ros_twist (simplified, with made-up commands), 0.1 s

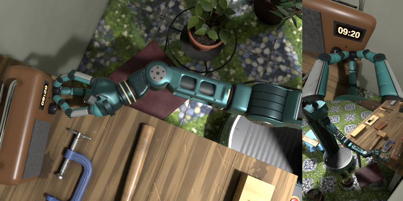R 818 175 57, 95 23 -22, 17 -95 -26, 24, tips 0 -19 151, 18 10 152, -18 10 153. Camera 571 226 822, 4 -15 -99, -92 -38 2

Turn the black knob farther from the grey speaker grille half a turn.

twist: {linear: {x: 0.000, y: 0.000, z: 0.000}, angular: {x: -0.06, y: -0.03, z: 0.00}}
gripper: {position: 0.025}
thumb: {thumb_x: 0.000, thumb_y: 0.000, thumb_z: 0.000}
index: {index_x: 0.000, index_y: 0.000, index_z: 0.000}
middle: {middle_x: 0.000, middle_y: 0.000, middle_z: 0.000}
